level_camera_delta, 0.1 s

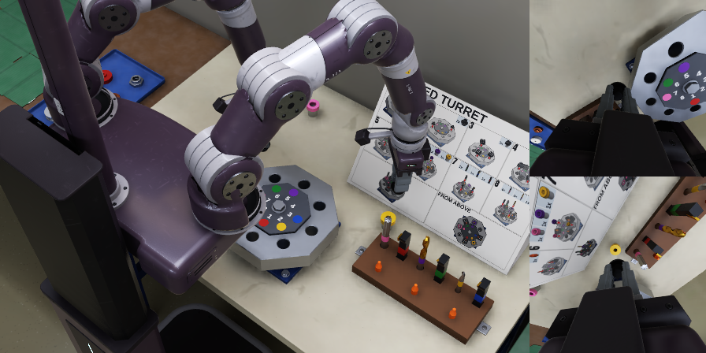R 236 1188 949, -1 100 -1, 9 0 -100, 18. L -54 1217 1107, -1 100 -1, 9 -1 -100, 18. Base. Camera 1362, -3 77 63, 100 4 0

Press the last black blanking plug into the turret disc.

R500500502500500500491 L500500502500500500491 B479492500
